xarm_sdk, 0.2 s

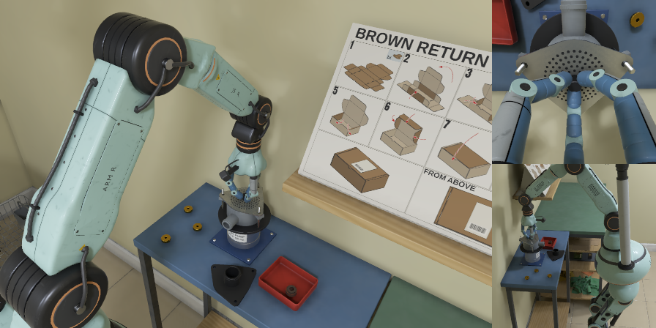R 477 -9 168, -2 0 -100, 50 87 -1, 10, tips 0 -11 147, 11 6 147, -13 7 146. Base. Camera -158 -442 834, 66 46 -59, 59 -81 4
arm.set_servo_cartesian([477.1, -8.8, 168.1, -179.6, -0.9, 150.1])
arm.set_gripper_position(58)
arm.move_thumb(0.0, -11.3, 146.6)
arm.move_index(10.9, 6.4, 146.7)
arm.move_middle(-12.6, 7.4, 146.2)
base.move(0.0, 0.0, 0.0)

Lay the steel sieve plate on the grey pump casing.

arm.set_servo_cartesian([477.3, -8.8, 168.0, -179.6, -0.9, 150.1])
arm.set_gripper_position(42)
arm.move_thumb(0.0, -12.4, 146.6)
arm.move_index(11.9, 7.6, 146.7)
arm.move_middle(-13.6, 8.6, 146.2)
base.move(0.2, 0.0, 0.0)
